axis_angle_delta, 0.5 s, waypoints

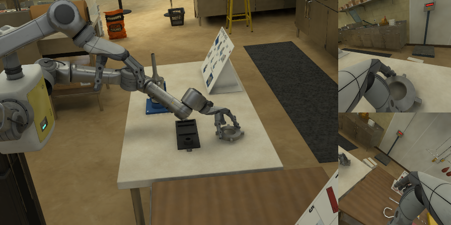R 524 -427 1389, 0 0 -100, 100 0 0, 104, tips 9 -10 133, 25 112 135, 7 113 135, -11 113 131. L 893 84 907, 30 -32 -90, -74 -68 0, 90, tips 10 1 134, 26 -106 137, 7 -105 135, -11 -45 62. Base. Camera 694 -1438 1794, -3 89 -45, 100 -1 -10

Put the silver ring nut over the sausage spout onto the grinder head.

right position: -0.1 0.0 0.0
left position: -0.1 0.0 3.4; rotation: -0.44 -0.60 -0.67 0.1; gripper: 7.5; thumb: 0.0 -2.8 0.0; index: -0.1 1.0 0.2; middle: 0.0 1.8 -0.1; ring: 0.0 -0.1 -0.1
base: 0.0 0.0 0.0
